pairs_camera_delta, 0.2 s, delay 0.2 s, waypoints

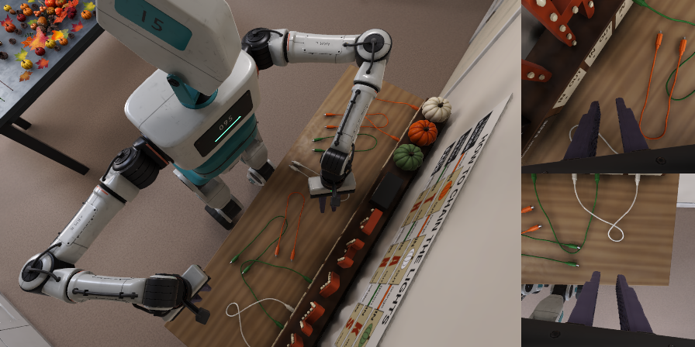R -163 331 848, 14 36 92, -67 72 -18, 26. L 221 112 1004, 11 55 82, -99 14 4, 26. Base. Camera 1123, -9 -32 -94

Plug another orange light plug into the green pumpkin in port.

R: position x=+1 y=+0 z=+0 rotation rx=+0.0 ry=-0.1 rz=+0.0 | L: position x=+0 y=+0 z=+0 rotation rx=+0.1 ry=-0.2 rz=-0.2 | base forward=+0 left=+0 turn_left=-1.3
